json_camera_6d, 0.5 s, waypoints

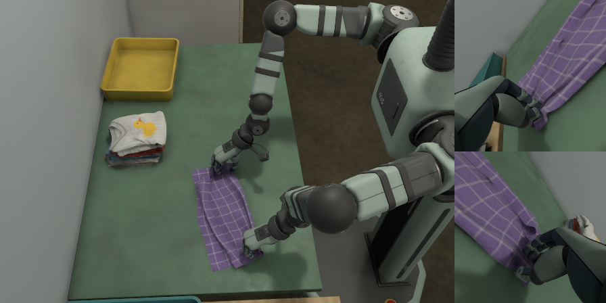R -6 58 1390, 0 62 79, -97 19 -15, 23, tips 13 20 104, 18 55 105, 3 55 105, -11 53 102. L 66 263 1225, -9 63 77, 97 -11 20, 0, tips 12 -31 104, 18 -40 105, 3 -38 105, -10 -38 102. Base. Camera 1920, -1 -62 -79
{"right": {"position": [-0.006, 0.058, 1.390], "rotation": [0.243, 0.763, -0.599, -0.970, 0.188, -0.154], "gripper": 0.023, "thumb": [0.013, 0.020, 0.104], "index": [0.018, 0.055, 0.105], "middle": [0.003, 0.055, 0.105], "ring": [-0.011, 0.053, 0.102]}, "left": {"position": [0.066, 0.263, 1.225], "rotation": [-0.210, -0.771, 0.601, 0.974, -0.109, 0.201], "gripper": 0.000, "thumb": [0.012, -0.031, 0.104], "index": [0.018, -0.040, 0.105], "middle": [0.003, -0.038, 0.105], "ring": [-0.010, -0.038, 0.102]}, "base": [0.000, 0.000, 0.000]}

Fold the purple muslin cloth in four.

{"right": {"position": [-0.005, 0.059, 1.393], "rotation": [0.243, 0.763, -0.598, -0.970, 0.190, -0.151], "gripper": 0.007, "thumb": [0.013, 0.028, 0.105], "index": [0.018, 0.045, 0.106], "middle": [0.003, 0.047, 0.105], "ring": [-0.011, 0.043, 0.102]}, "left": {"position": [0.068, 0.266, 1.229], "rotation": [-0.208, -0.769, 0.605, 0.975, -0.112, 0.194], "gripper": 0.000, "thumb": [0.017, -0.062, 0.088], "index": [0.015, -0.021, 0.095], "middle": [0.005, -0.028, 0.099], "ring": [-0.010, -0.039, 0.103]}, "base": [0.000, 0.000, 0.000]}
